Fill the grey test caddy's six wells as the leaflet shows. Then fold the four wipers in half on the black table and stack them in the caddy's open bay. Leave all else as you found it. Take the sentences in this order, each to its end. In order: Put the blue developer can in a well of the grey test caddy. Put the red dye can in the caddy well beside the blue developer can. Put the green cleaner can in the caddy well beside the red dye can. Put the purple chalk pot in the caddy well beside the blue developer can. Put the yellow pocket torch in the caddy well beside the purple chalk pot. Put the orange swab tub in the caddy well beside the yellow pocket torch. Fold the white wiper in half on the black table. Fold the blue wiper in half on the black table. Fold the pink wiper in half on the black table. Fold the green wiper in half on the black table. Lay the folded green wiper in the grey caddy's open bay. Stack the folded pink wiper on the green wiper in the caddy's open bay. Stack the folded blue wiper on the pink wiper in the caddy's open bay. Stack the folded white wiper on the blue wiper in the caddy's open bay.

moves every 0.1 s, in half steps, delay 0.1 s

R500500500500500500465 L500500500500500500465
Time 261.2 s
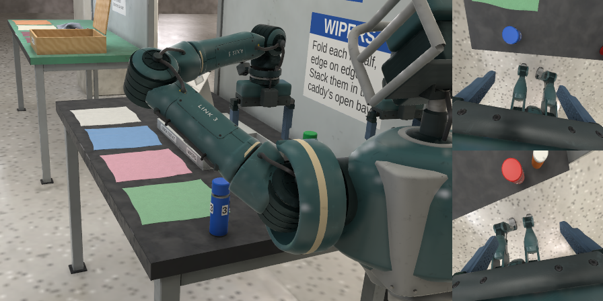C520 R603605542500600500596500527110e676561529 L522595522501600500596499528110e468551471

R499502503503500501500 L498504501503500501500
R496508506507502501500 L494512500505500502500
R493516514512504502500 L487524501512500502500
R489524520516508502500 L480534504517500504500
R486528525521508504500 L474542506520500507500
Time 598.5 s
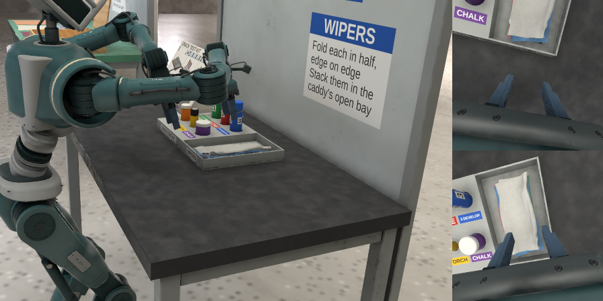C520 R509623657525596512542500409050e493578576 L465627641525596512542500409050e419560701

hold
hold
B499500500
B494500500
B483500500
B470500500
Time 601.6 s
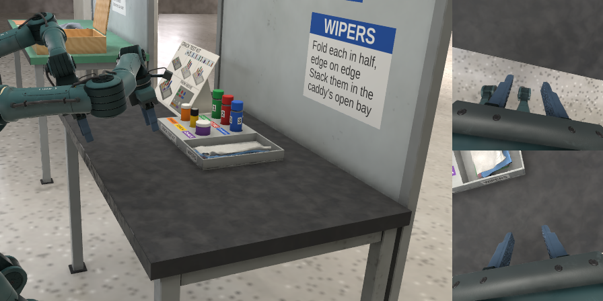C520 R451623619525596512541500409050e434578538 L407627602525596511542500409050e362560663

done
